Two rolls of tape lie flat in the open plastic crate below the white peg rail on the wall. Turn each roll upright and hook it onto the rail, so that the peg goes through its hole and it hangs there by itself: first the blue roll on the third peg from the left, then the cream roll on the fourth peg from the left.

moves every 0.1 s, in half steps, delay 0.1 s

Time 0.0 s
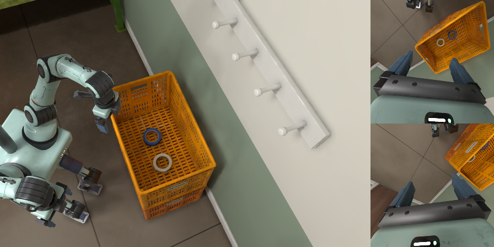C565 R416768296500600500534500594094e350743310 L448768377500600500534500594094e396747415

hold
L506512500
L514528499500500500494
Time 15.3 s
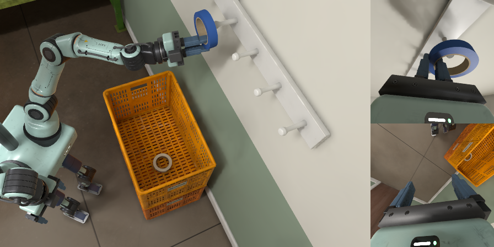C565 R416749296500600500534500594094e349724297 L531696411597484517479407530020e407730421

L564504531
L562504531
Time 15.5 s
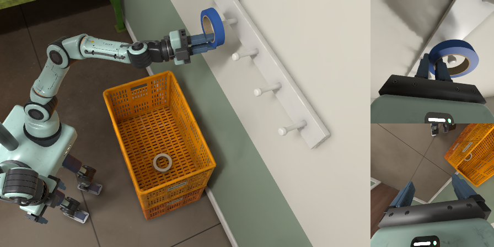C565 R416749296500600500534500594094e349724297 L537696413597484516480407530020e413733420

L552514526
L541524519
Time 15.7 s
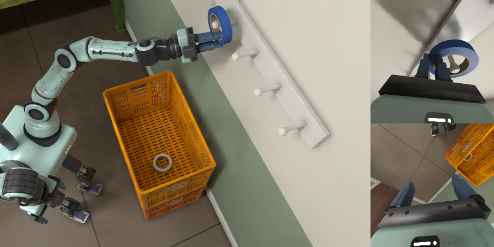C565 R416749296500600500534500594094e349724297 L543697416597484516480407530020e419737419

L523532512
L512530505
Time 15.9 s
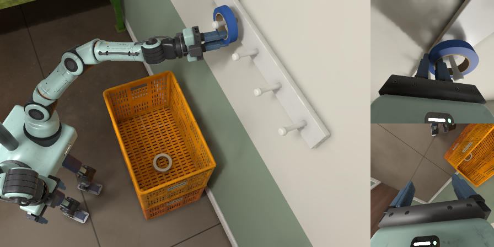C565 R416749296500600500534500594094e349724297 L545699417597484516479407530020e421739419

L502520502
L500510500
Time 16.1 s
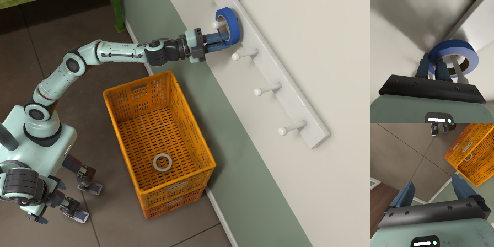C565 R416749296500600500534500594094e349724297 L546701418597484516479407530020e420738419

hold
hold
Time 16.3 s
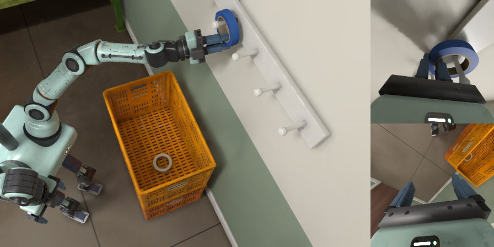C565 R416749296500600500534500594094e349724297 L546702418597484516479407530020e420738419

hold
L500500500500498500526
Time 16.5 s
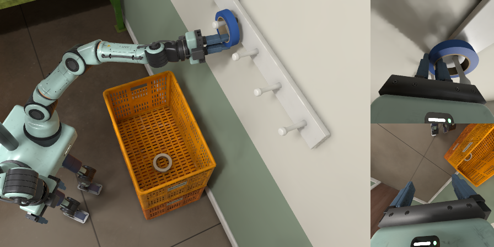C565 R416749296500600500534500594094e349724297 L546702418597484516479407530020e420738419

hold
hold
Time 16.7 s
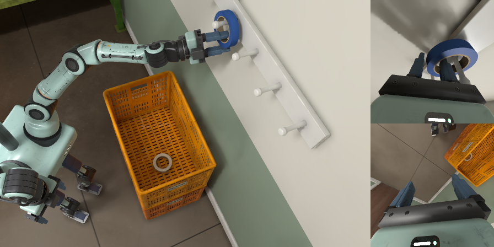C565 R416749296500600500534500594094e349724297 L546702418597484517479407530046e420738419

hold
hold
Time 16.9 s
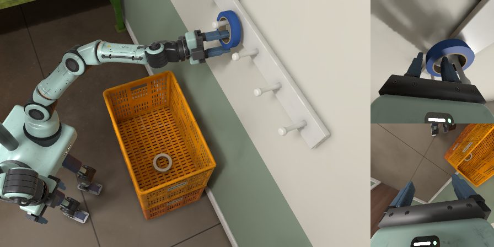C565 R416749296500600500534500594094e349724297 L546702418597484517479407530046e420738419

hold
hold
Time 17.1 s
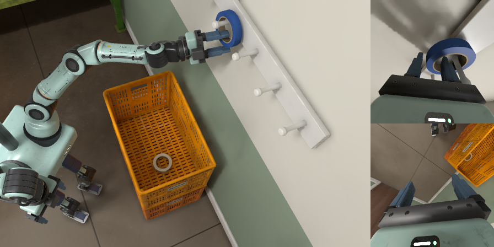C565 R416749296500600500534500594094e349724297 L546702418597484517479407530046e420738419

L480502494500502498500
L461506489
L441512481
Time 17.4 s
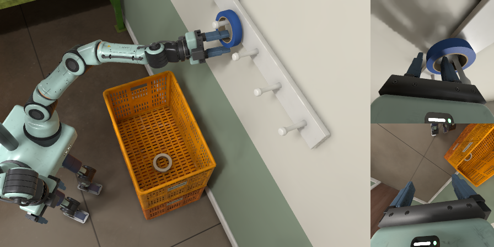C565 R416749296500600500534500594094e349724297 L545703417597483517479407530046e417736420

L436526475
L444558468
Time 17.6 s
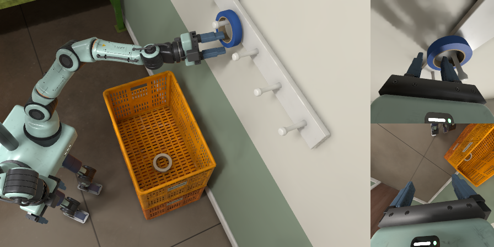C565 R416749296500600500534500594094e349724297 L540703416597483517478407530046e410732422

L459592465498502504500
L473622464497504510500
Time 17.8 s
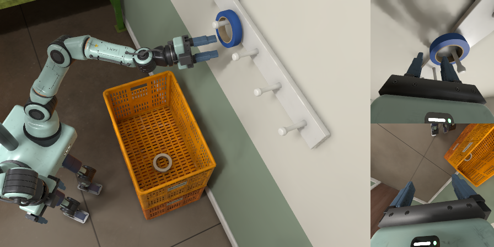C565 R416749296500600500534500594094e349724297 L535708413597483517478407530046e406730423

L480634468497508516500
L486642471498512524500
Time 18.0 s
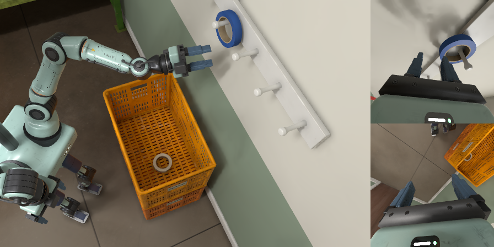C565 R416749296500600500534500594094e349724297 L532719410598486515481407531046e403729424

L490642473498514530500
L492646473497516536500
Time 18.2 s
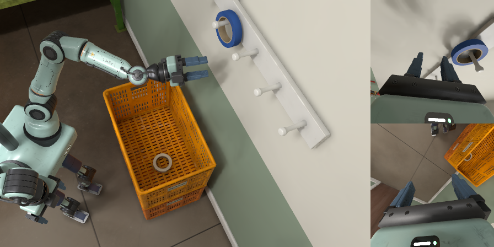C565 R416749296500600500534500594094e349724297 L531731407599492512489406532046e402729425

L492648473497518538500
L492648475497518540500
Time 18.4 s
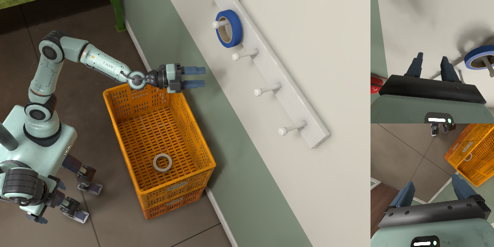C565 R416749296500600500534500594094e349724297 L530747405600506506504406533046e402729425

L492648475497520540500
L492648477497518540500
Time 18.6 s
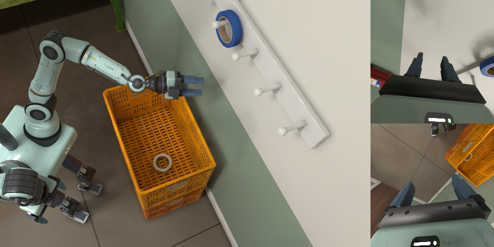C565 R416749296500600500534500594094e349724297 L530756403599515501513407533046e403729425

L490648477497520538500
L490646479497518538500
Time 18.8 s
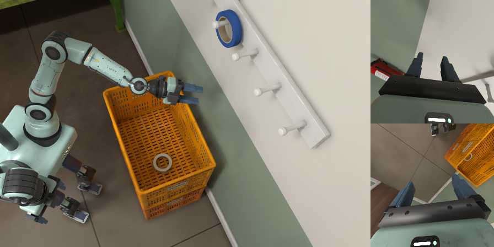C565 R416749296500600500534500594094e349724297 L529769401596526496526409533046e406731426

L487646481497518538500
L487646481497518540500
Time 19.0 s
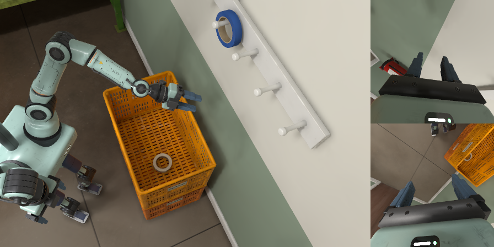C565 R416749296500600500534500594094e349724297 L528782399593536490538413532046e409732426

L485648483495520540500
L485646483495520540500
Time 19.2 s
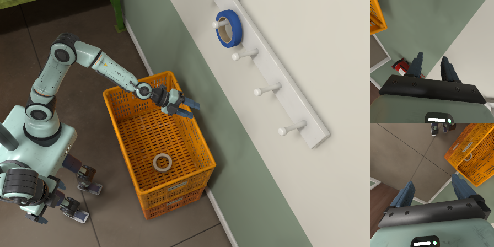C565 R416749296500600500534500594094e349724297 L527794397587547485549418530046e413735426

L483646485497520538500
L481644483497518538500
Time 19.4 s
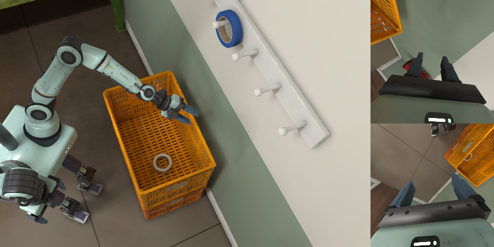C565 R416749296500600500534500594094e349724297 L526807396580557479560425529046e417738425

L479644484495516538500
L479644484493514540500
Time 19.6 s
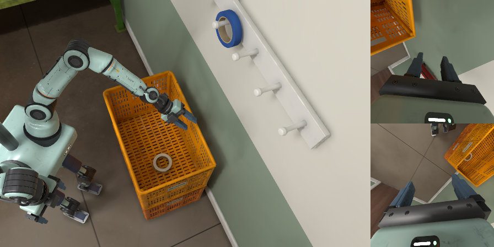C565 R416749296500600500534500594094e349724297 L524820395572565474570433525046e422741423

L479642488491510541500
L477642488489508543500
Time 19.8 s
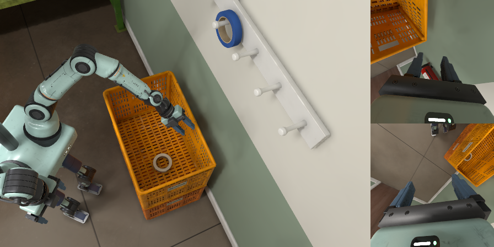C565 R416749296500600500534500594094e349724297 L522832393563572470578442524046e428746420

L475642490487504545500
L473642492487500543500
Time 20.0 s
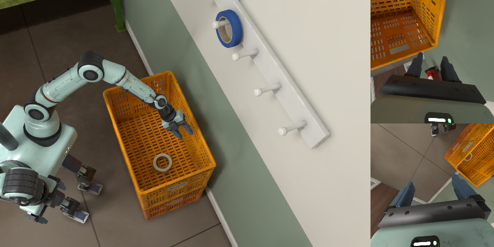C565 R416749296500600500534500594094e349724297 L521844392552578466585454524046e434752416

L473640492489498539500e558588482
L472638494490494531500
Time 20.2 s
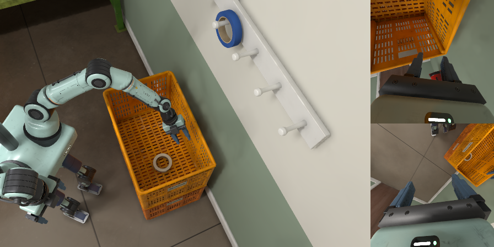C565 R416749296500600500534500594094e349724297 L518857392541583463591466525046e439760414

L472636494492490523500
L472636496493486517500
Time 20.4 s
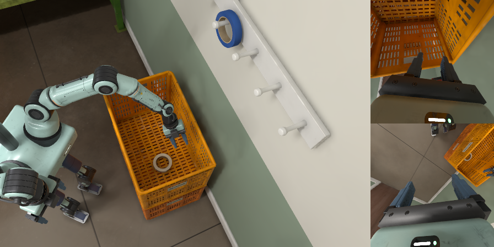C565 R416749296500600500534500594094e349724297 L516868391534586461593476528046e443768414

L472636498493484512500
L472636500493482510500
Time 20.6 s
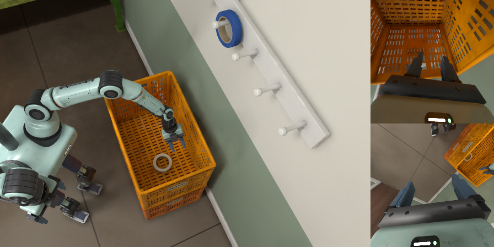C565 R416749296500600500534500594094e349724297 L514880390531586461593481532046e446775415

L470634502493480508500e518598533
L466632501493480508500e511602537
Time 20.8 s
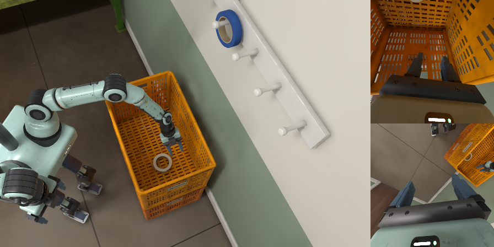C565 R416749296500600500534500594094e349724297 L511892390531586460591485537046e448784417

L462632503493482508500e505606540
L460630505493482508500
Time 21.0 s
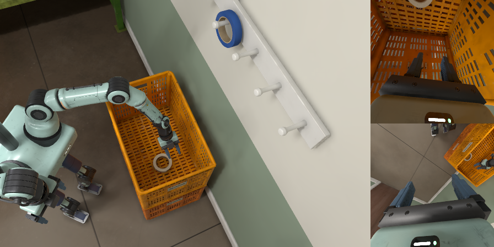C565 R416749296500600500534500594094e349724297 L508904391531586461589487543046e449793420

L457630507493482508500
L453628508493480508500
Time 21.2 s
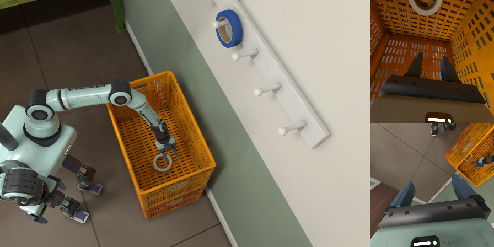C565 R416749296500600500534500594094e349724297 L505915391531586460587491548046e448802423

L447628510493482508500
L441624514493482508500
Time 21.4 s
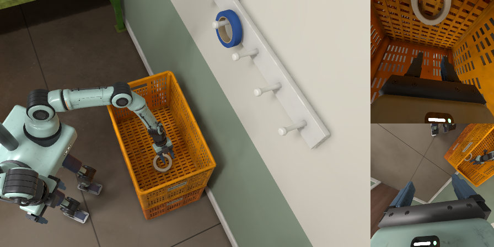C565 R416749296500600500534500594094e349724297 L501926392531586460585494553046e447812426

L439620515495484508500
L439608515496488506500
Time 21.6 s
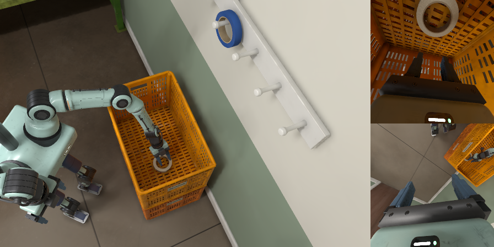C565 R416749296500600500534500594094e349724297 L494939393531586460581497558046e444822428

L443592516498492504500e456588531
L453568514e460570531
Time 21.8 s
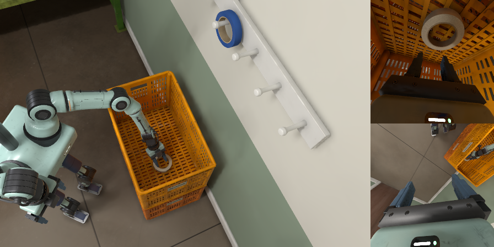C565 R416749296500600500534500594094e349724297 L490946394531586460580499560046e440830430

L467544510e470544522
L482524505500498500500
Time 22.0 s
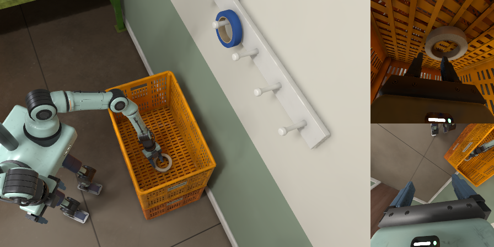C565 R416749296500600500534500594094e349724297 L486952395531586460579500561046e437835433

L490512501
hold
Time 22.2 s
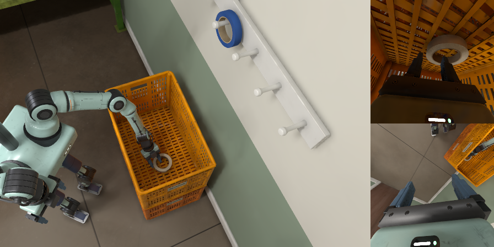C565 R416749296500600500534500594094e349724297 L484954396531586461579500562046e436836433

hold
hold
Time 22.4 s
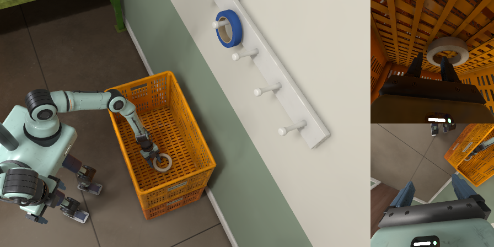C565 R416749296500600500534500594094e349724297 L484954396531586461579500562046e436836434

L500500500
L500504498
L500508496
L500512494
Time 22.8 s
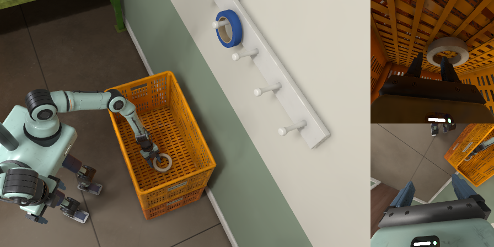C565 R416749296500600500534500594094e349724297 L484955396531586461579499562046e436837433

L500514494
L500514496
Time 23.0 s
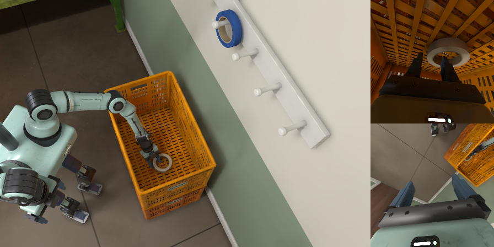C565 R416749296500600500534500594094e349724297 L484956395531586461579500562046e436838432

L500514496
L500512494
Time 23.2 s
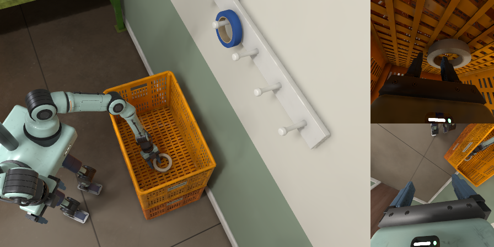C565 R416749296500600500534500594094e349724297 L484957395531586461579500562046e436839430

L500514494
L502514494
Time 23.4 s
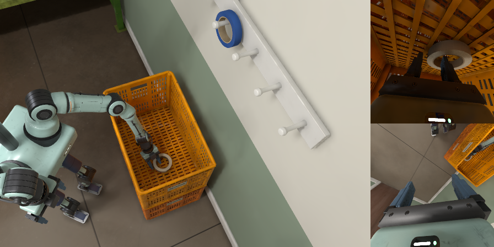C565 R416749296500600500534500594094e349724297 L484958394531586461579500562046e436840429

L504514496
L502512494
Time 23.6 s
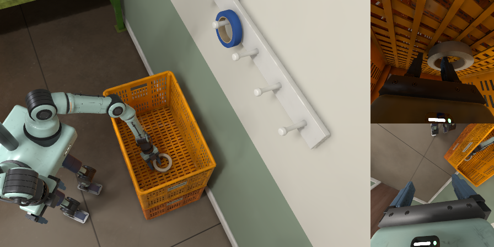C565 R416749296500600500534500594094e349724297 L484959394531586461579500562046e436841427

L502512494
L502510496
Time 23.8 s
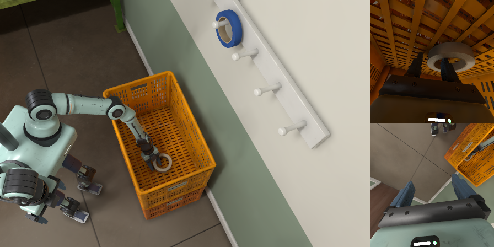C565 R416749296500600500534500594094e349724297 L485961393531586461579500562046e436842426

hold
hold
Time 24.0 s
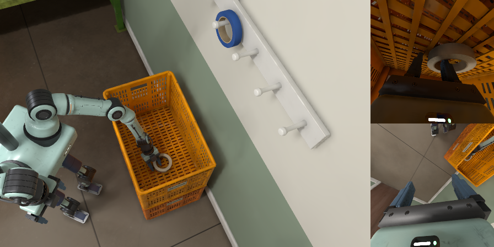C565 R416749296500600500534500594094e349724297 L485961393531586461579500562046e435843425

hold
L500500500500500502460
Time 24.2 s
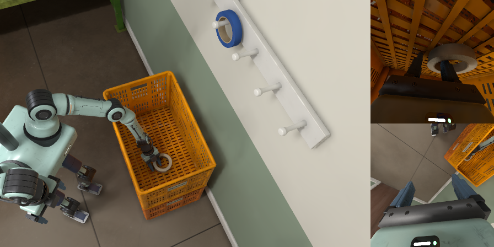C565 R416749296500600500534500594094e349724297 L485961393531586461579500562046e435843425

L500500500500500502460
L500500498500500502460
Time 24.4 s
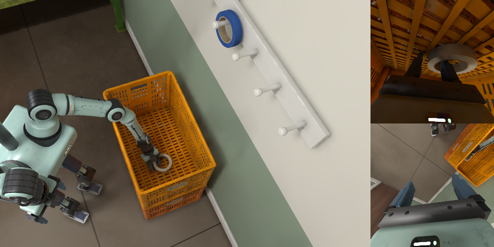C565 R416749296500600500534500594094e349724297 L485961393531587461579500562022e436843424

L500500500500500500478
hold
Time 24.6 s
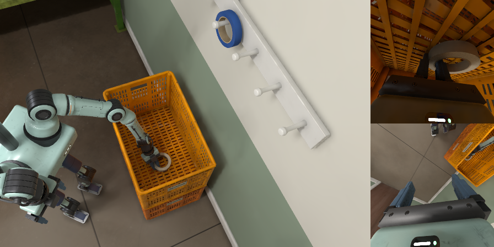C565 R416749296500600500534500594094e349724297 L485961393531587461579500562021e436843424

L500500500500500500500
hold
hold
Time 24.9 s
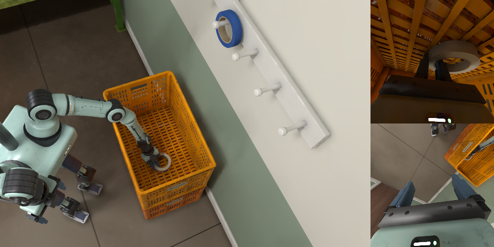C565 R416749296500600500534500594094e349724297 L485961393531587461579500562021e436843424

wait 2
L505482492
L511462485
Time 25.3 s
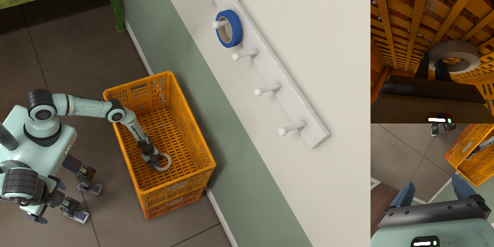C565 R416749296500600500534500594094e349724297 L485961393531587461579500562021e436842424

L520430473
L523408468
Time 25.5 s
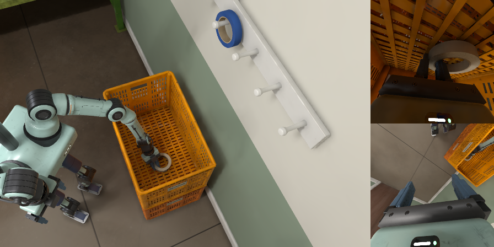C565 R416749296500600500534500594094e349724297 L486958391531587461578500562021e438838426

L525386464
L525374462
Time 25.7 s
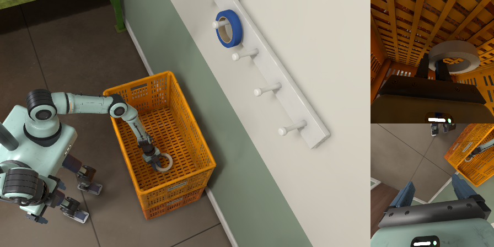C565 R416749296500600500534500594094e349724297 L488950388531587461578500562021e441830430

L525368464
L523366464500504500500
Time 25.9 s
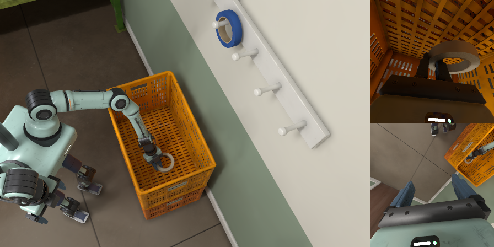C565 R416749296500600500534500594094e349724297 L491936384531587461578500562021e442821433

L521366465500506496500e520384506
L521364465502510494500e514384499
